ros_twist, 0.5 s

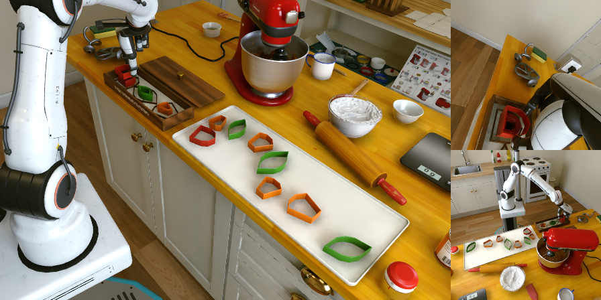R 480 504 984, 0 -2 -100, 21 98 -2, 29, tips 22 32 176, 22 101 178, 9 63 92, -15 60 81, -31 59 74. Base. Camera 39 -600 1649, 47 58 -67, 81 -58 6

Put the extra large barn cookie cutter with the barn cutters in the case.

twist: {linear: {x: -0.003, y: 0.007, z: -0.005}, angular: {x: -0.01, y: 0.00, z: 0.03}}
gripper: {position: 0.014}
thumb: {thumb_x: 0.000, thumb_y: 0.000, thumb_z: 0.000}
index: {index_x: 0.000, index_y: 0.000, index_z: 0.000}
middle: {middle_x: 0.000, middle_y: 0.000, middle_z: 0.000}
ring: {ring_x: 0.000, ring_y: 0.000, ring_z: 0.000}
little: {little_x: 0.000, little_y: 0.000, little_z: 0.000}
cmd_vel: {linear: {x: 0.000, y: 0.000}, angular: {z: 0.000}}
